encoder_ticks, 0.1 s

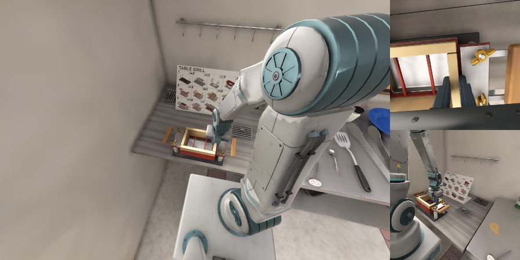R joints -27 12 -4 141 3 26 22, 346 120 113, 1 1 -100, -3 -100 -1, 13. Torso joints 539. Base. Camera -6 164 719, 56 11 -82, 19 -98 0
1744,2187,1997,3655,2080,2343,2295,13,539,0,0,2048

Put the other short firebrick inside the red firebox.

1746,2188,1997,3657,2081,2340,2291,26,539,0,0,2048
